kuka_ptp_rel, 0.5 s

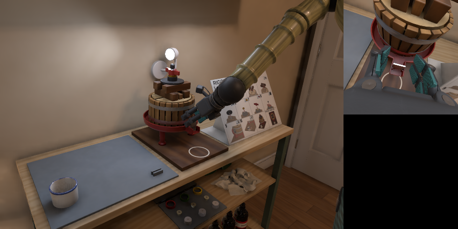R joints 141 37 29 131 50 56 117, 717 -238 891, 71 -17 -68, -23 -97 -1, 61. Torso joints 498. Camera 227 542 1274, 56 -74 -37, -79 -62 3

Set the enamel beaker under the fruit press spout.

PTP_REL {A1 1.85, A2 -6.01, A3 6.25, A4 1.79, A5 7.95, A6 3.54, A7 2.88}
GRIP(68.2)
